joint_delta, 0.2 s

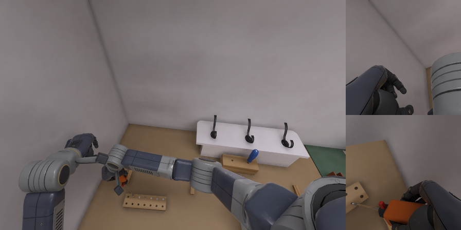R joints -20 45 -57 57 34 -62 -31, 440 171 1015, 26 -28 -93, 1 96 -29, 36, tips 16 20 124, 21 71 125, 5 71 125, -12 70 122, -27 66 109. L joints 67 15 -68 128 8 -81 10, 460 214 1215, 26 0 -97, -97 0 -26, 13, tips 15 -27 124, 15 -67 126, 6 -43 74, -10 -41 66, -22 -39 60. Torso joints 844. Base. Camera 114 -14 1708, 69 -14 -71, -20 -98 0

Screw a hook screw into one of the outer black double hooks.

R496515507499508488497485t502539486i499478493m500489497r501495499l500500500 L501499500500500500499501t500500500i500500500m500500500r500500500l500500500 B500500500
